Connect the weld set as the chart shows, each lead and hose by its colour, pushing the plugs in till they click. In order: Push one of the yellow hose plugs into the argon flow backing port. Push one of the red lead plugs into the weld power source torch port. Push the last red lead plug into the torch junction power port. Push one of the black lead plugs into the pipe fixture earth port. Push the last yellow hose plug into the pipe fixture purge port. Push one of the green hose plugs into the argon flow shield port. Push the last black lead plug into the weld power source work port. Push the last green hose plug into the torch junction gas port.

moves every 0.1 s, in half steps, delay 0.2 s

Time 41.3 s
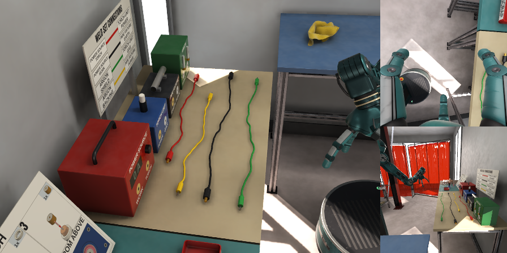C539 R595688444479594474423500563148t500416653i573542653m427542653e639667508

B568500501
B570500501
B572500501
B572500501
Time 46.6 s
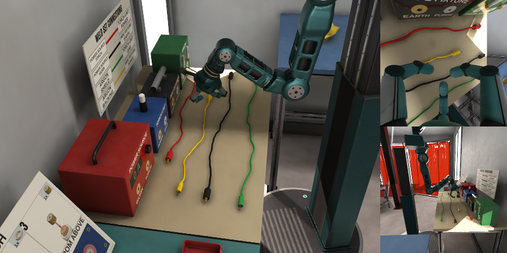C539 R507710566500584554582469549030t500471638i517510634m483510634e579688538

R499542587512532504500
R496542561510520503500t500501500
R494538538508512504500
R496524518
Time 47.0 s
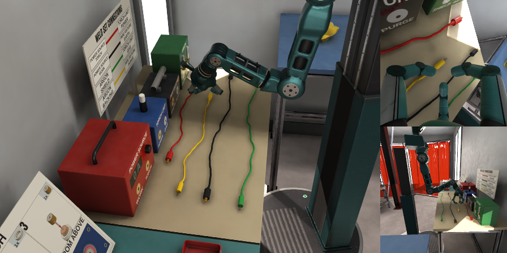C539 R508720588514579560593468520034t500475636i522512636m478513636e577688540

hold
R500502500500500500500
hold
hold
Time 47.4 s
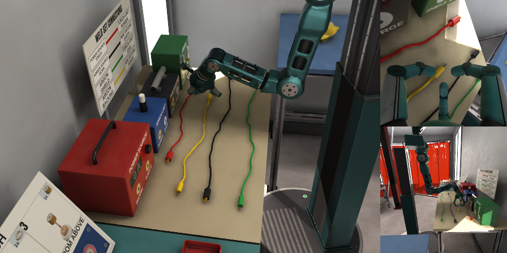C539 R507723590515578561593468517034t500475636i522513636m478513636e577688540

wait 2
R504506501
R511512502500498500500
R517524505
R517532505
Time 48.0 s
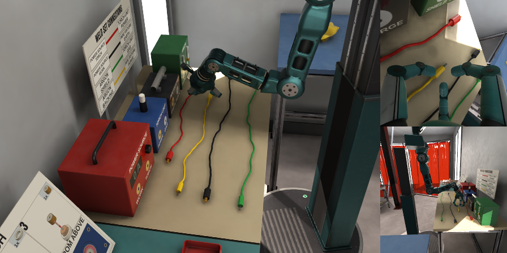C539 R508724590515578561593468517034t500475636i522513636m478513636e577688540

R511534507
R505528507
R502522506
R501514502
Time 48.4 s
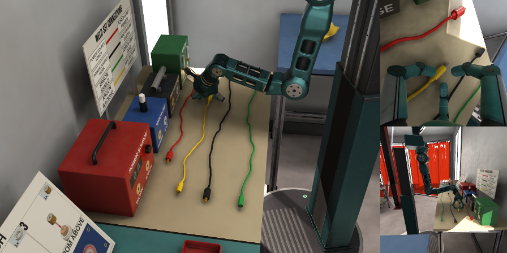C539 R511730592515578561593468518034t500475636i522513636m478513636e581688540

R500508500
R500502500
hold
hold
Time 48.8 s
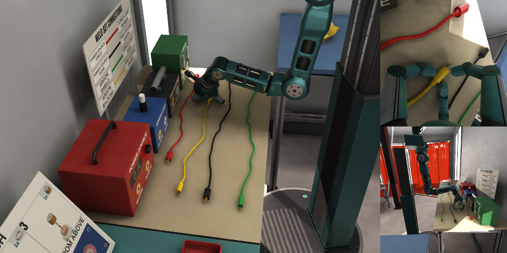C539 R511732592514578561593468518034t500475636i522513636m478513636e581688539

R500502500
R500506500
hold
hold
R500506500t500503500i498499500m502499500
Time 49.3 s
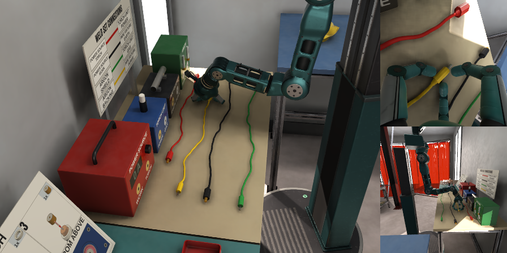C539 R511732592514578561593469518034t500475636i522513636m478513636e581688539

Rt500505500i496498500m504498500
R500508500
Rt500504500i496498500m504498500
R501510502i496498500m504498500
Rt500503500i496498500
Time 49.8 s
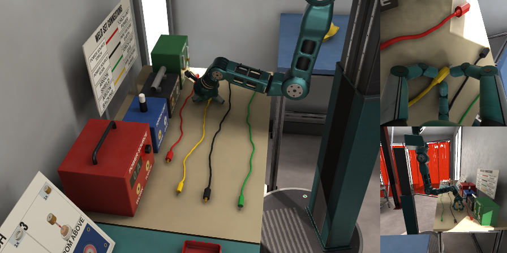C539 R510733592514578561593469518027t500479636i519511636m481511636e581688540

Rt500503501i496498500m503498501
Rt500503501i496498500m503498501
Rt500498500i496498500m499501501
Ri496498500
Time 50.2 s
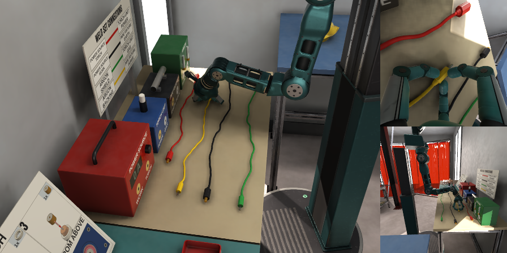C539 R510733592514578561593469518018t500483637i514508636m485509636e581688540

R501508502i496498500
Rt500503499i498499498m502499499
Rt500505498i496498497m505497498
hold
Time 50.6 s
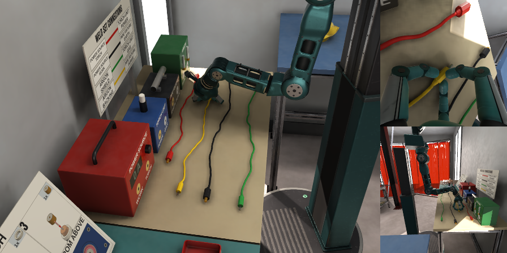C539 R510733592514578561593469518017t500481636i511507636m485509636e581688540

hold
R500502500t500505498m506497497
R501496502i497499499m506496496
R501488502t500506497m507496495
R503478501500498500500t500506496
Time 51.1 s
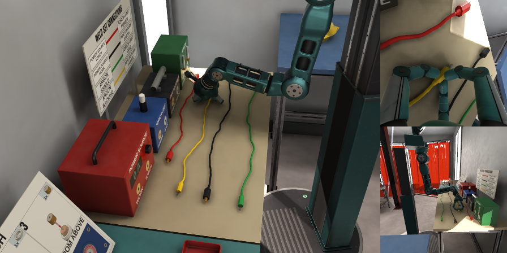C539 R511733592515578561593468518014t500483636i509505634m485509636e581688540

R503472503500492500500t500505496i500500501
R503468508500484500500t500506496i499500501m508495495
R502466518503474497500m508495494
R500464525507468491500m508495494
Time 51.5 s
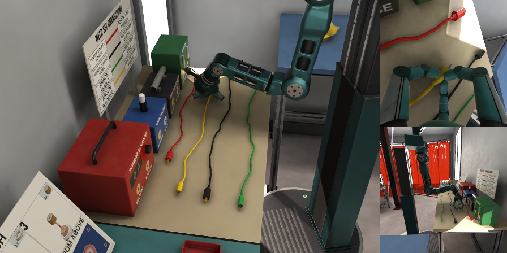C539 R511727593511578562592468524013t500483636i508505634m485509636e582688539

R501468534513462489500m508494494
R500470540516456486500
R502476546518454485500
R498482547520454484500i500500501m508494494
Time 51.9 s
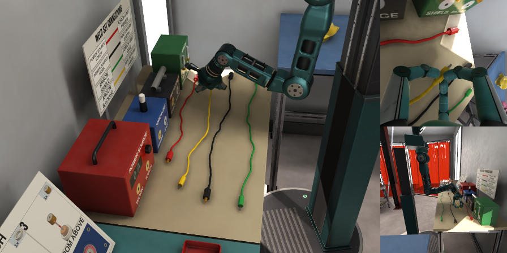C539 R511721598500573568582461542013t500483636i508504634m485509636e583688540

R498488547519456483500m508494494
R496492548519456483500m508494494
R495496551519454483500t500507495m508493493
R495500551519454483500i500501500m508493493
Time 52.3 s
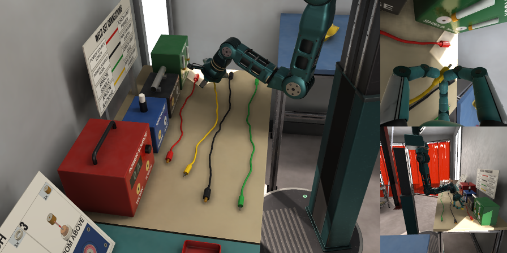C539 R510717610483563575556444560013t500483637i508504635m485509636e583688541

R493502551517454483500m508493493
R490502550517454483500i501501501m508493493
R490506550517452483500m508493493
R488508549516452484500t500505496i502502501m505495495
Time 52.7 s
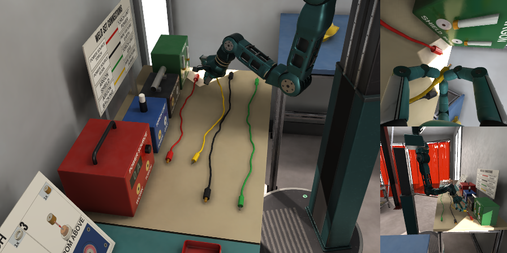C539 R508717619467557575531432566013t500483636i508505635m485509636e581688544

R484510546514452486500t500505497m505495496
R481510543514454486500i498499497m506495496
R479510537512458487500t500504497i498499497m506496496
R477510531509462490500i497499498m506495496
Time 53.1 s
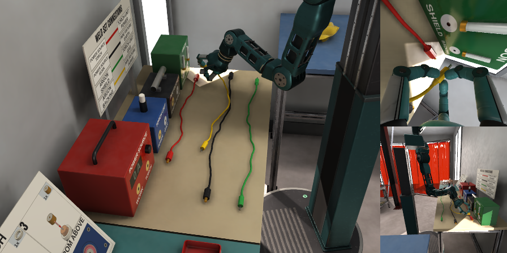C539 R505719629448554566500422563015t500483636i510506636m485509636e577687551

R478512523506470494500i499500500m506496496
R483510517503478497500m506496496
R488506508m506496496
R497500503500496500500
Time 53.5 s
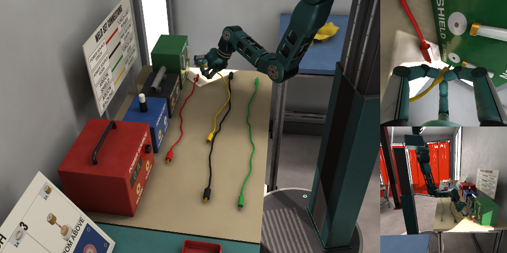C539 R500722635435554554479419555013t500483636i507504633m485509636e572683561

R499500498
hold
hold
R494500500499500496500
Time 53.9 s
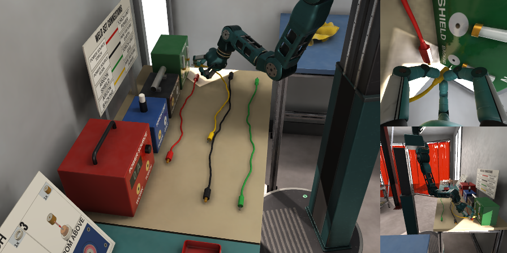C539 R499722636434554553478419555013t500483636i508504634m485509636e572683561

R487498500498498494500
R483498500499498492500
R483498500499498492500
R489500504
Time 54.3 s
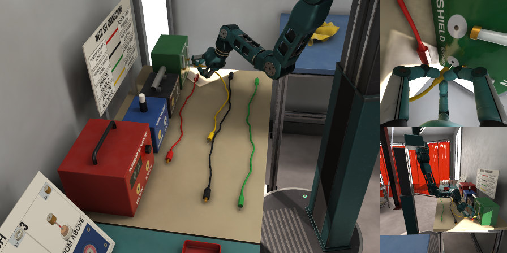C539 R497722636436556552475421555013t500483636i508504634m485509636e569682563

R493502509
R494504508
R492502507
R489500504
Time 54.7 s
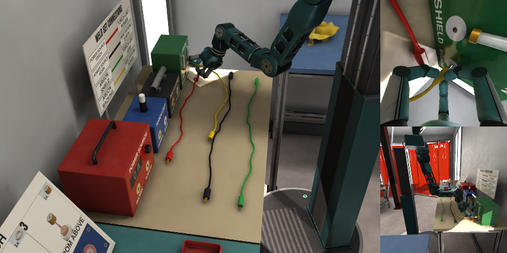C539 R495722637437558551473421555013t500483636i508504634m485509636e567681565

R487498500
hold
R493498498t500505497i499499499m507495495
Rt500506497i498499499m508495495
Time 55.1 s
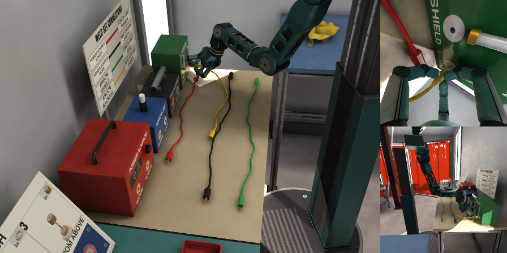C539 R494722637437558551473421555013t500483636i508504634m485509636e566680566

Rt500507496i497498498m509494494
Rm509493493
Rt500508495i497498497m510493492
Ri498499498m510493492
R494500502i499499500m510493493
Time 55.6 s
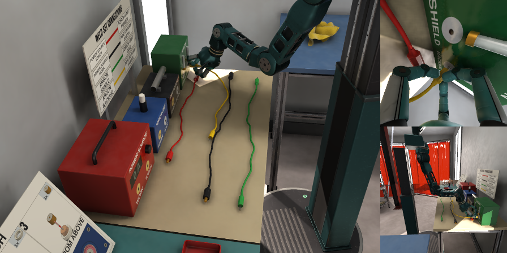C539 R493722637437558551473421555010t500483636i504503631m485509636e566680566

R489500504t500506496i500500501m508494495
R491500503t500502498m503498498
R501500502501498504500t500499500i501500500m499500500
R525504500504488524500i502501500
R551506499508476546500t500498500i503501500m498501500
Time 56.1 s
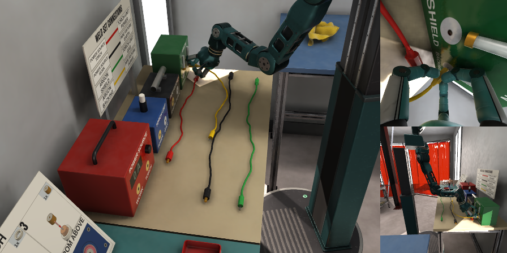C539 R492722637436558551473421555010t500482636i504502631m485509636e566680566

R546504498507480538500t500496500i503502500m497502500
R522502501504492518500t500500501i506504506m501499501
R498500501t500501501m504498501
R492504501
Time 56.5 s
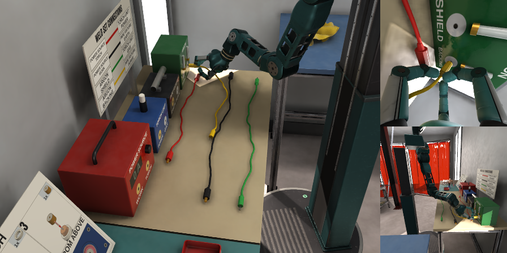C539 R499722637420540545485415550014t500481636i506504631m483510636e575683563

R492502501t500501500m502499499
R492500501t500504498i497498498m503498497
R490498501t500503500i501500500m502499500
R484498503t500502499i498499499m502499499
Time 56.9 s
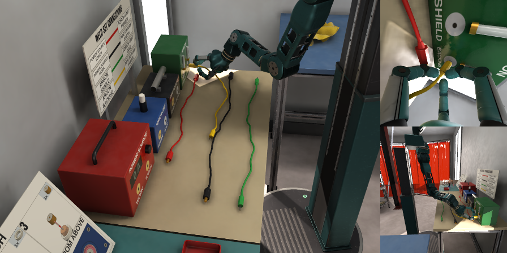C539 R497723637419539545486414549015t500482637i511506636m487508636e574683563

R480498505t500504498i494497496m506497497
R475498507t500504498i493496496
R470496506t500502499i497498498m504498498
R467496508
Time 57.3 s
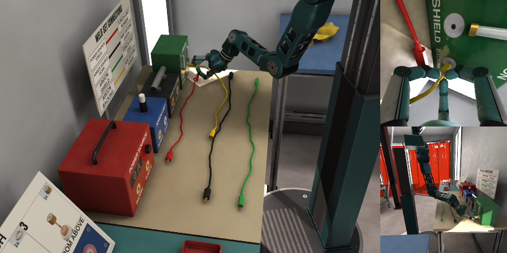C539 R496722638419539545486414550010t500484635i509505635m488507635e573683564

R470498506
R475498507
Rt500503501
R475498507
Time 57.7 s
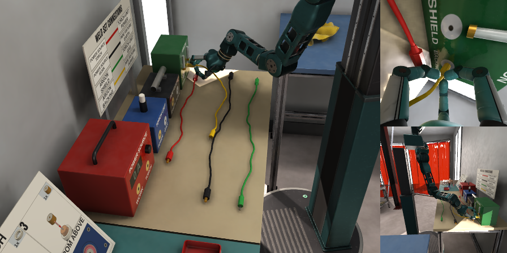C539 R494722638420539545486415550011t500484634i509505634m488507634e572682565

R477498506m504498500
R487498505
R497498503t500502501i498499500m503498500
R503500501t500501500i499500500m501499500
R504500501t500499499i501500499m500500499
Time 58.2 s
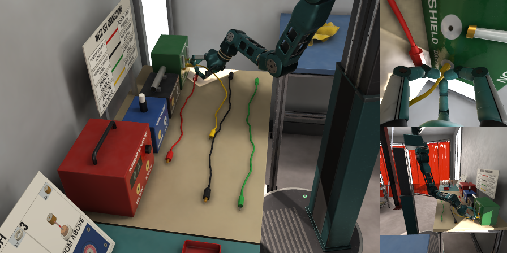C539 R494722638419539544486414550010t500484635i509505635m488507635e572682565

R513494500t500498499i502501499m499501499
R520488495t500497499m497501499
R517476483496500499500t500492501i510506501m493504501
R510468475494500500500t500492502i511507502m492505502
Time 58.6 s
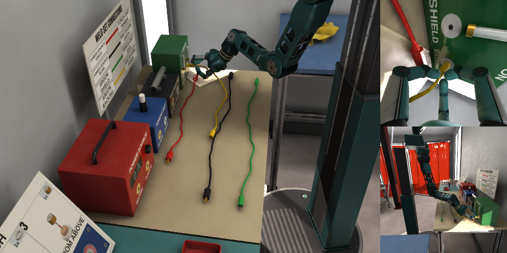C539 R496721637419539544486414549013t500483634i510506634m487507634e574683563

R517464481494502496500m493504502
R530468496497502492500
R535478509502500493500i503501501
R530492513504498494500
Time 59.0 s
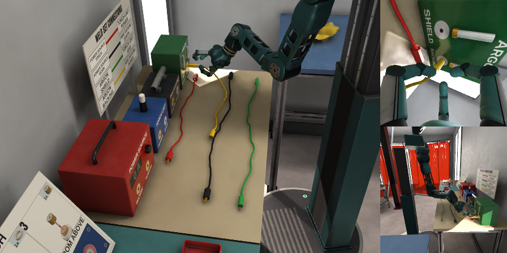C539 R501714634421543544484416553032t500475636i520512636m479512636e576684561

R516498509
hold
hold
hold
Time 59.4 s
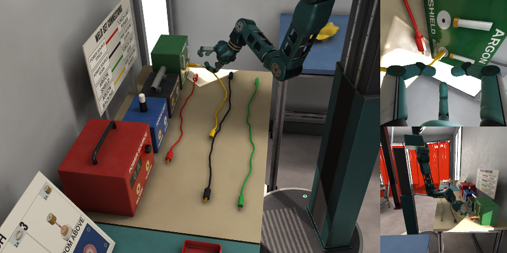C539 R505713636422544544482416551034t500475636i522513636m479512636e577684561

hold
hold
R500492500e500490500
R500476500e500476500
R500462500e500462500
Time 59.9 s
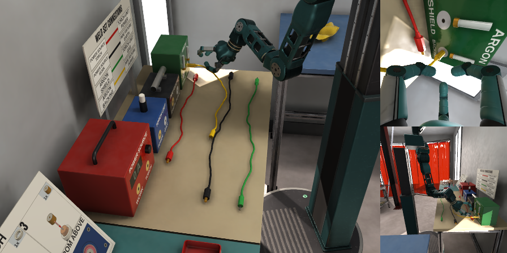C539 R505713636422544544482416551034t500475636i522513636m479512636e577684561

R500460500e500458500
R500468500e500466500
hold
hold
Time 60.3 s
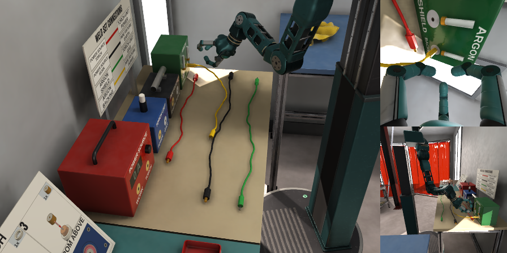C539 R505705636422544544482416551034t500475636i522513636m479512636e577676562

R500500500
hold
hold
R497498480499498498500t500498500i502501500m497502500
R491498457496496495500t500495500i504503500m495503500
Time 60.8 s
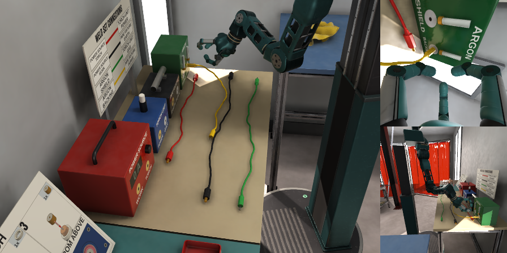C539 R505704636422544544482416551034t500475636i522513636m479512636e577675562

R484502431492494494500
R476502415489490493500
R472506397487486492500
R469506388485482493500
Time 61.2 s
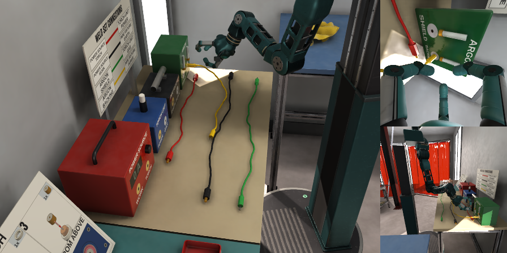C539 R502705625422548540477419554043t500470636i525515636m474515636e577677556

R469508382485478493500
R467508378485476493500
R467510378483476493500
R467510378483476493500
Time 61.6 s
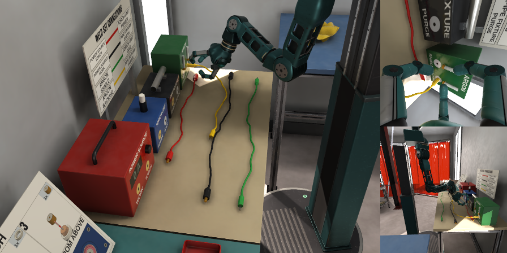C539 R496706601421556524465426558044t500470636i526515636m474515636e578678549

R468510380482474491500
R468510380484472491500
R468512380485472493500
R470512379485472493500
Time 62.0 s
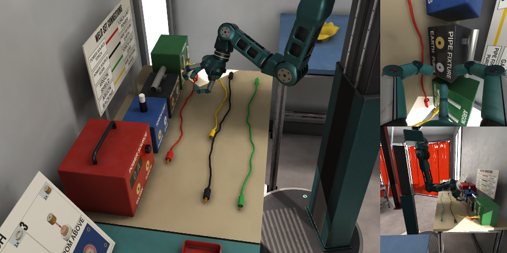C539 R489709575422562503451436559044t500470636i526515636m474515636e576679546

R472514378484472491500
R472514378484472491500
R470516379484474491500
R470518379486476490500
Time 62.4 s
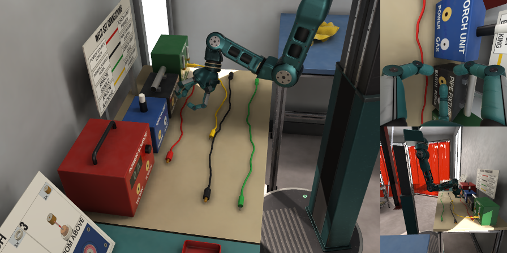C539 R483711552426566484438444555044t500470636i526515636m474515636e573678544

R472522378486476490500
R473526382488478489500
R476530396490482491500
R480534414490486491500
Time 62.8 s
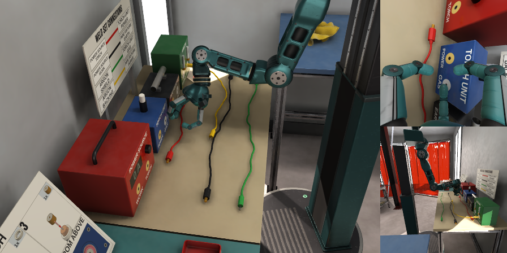C539 R477716522437568463424455547044t500470636i526515636m474515636e563676541

R485536440493492492500
R489536464497496492500
R494522483
R496508495499500498500
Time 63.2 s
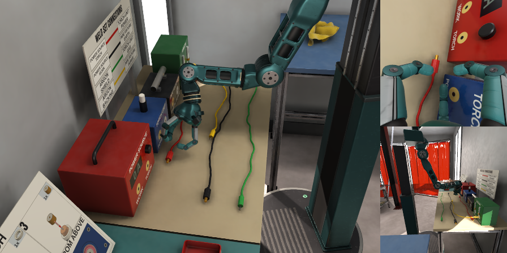C539 R473723506445570454417463542044t500470636i526515636m474515636e555673538

R501500502
hold
R499500503
R491508503
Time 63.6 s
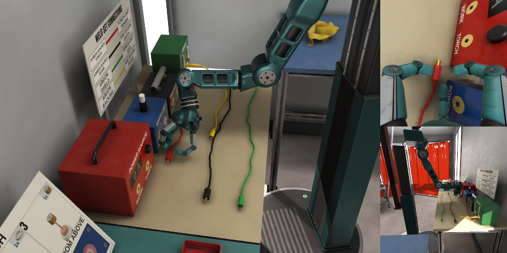C539 R472725504446571454417464542044t500470636i526515636m474515636e554673537

R485514505
R486518503
R491522499
R497520497
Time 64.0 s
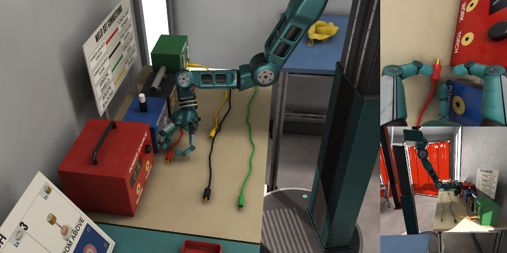C539 R471727505446571454417464542044t500470636i526515636m474515636e553672538

R501514497
R514506497
R530502494
R538500493
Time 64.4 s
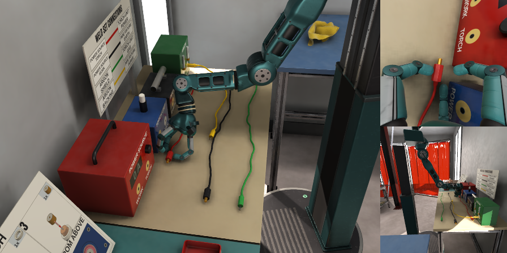C539 R470731505446571454417464542044t500470636i526515636m474515636e551671538

R540500492
R540500492
R537498491
R520484495
